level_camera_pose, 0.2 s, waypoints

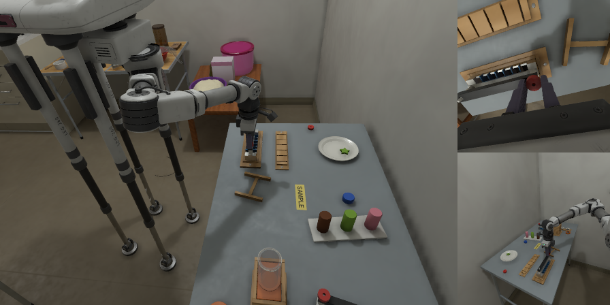R 25 641 795, -1 100 0, -18 0 -98, 25. Base. Camera 736, -6 65 76, 100 9 0
R506660449499600500482500402025 B500500500

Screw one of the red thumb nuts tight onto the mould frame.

R506660449499600500482500402038
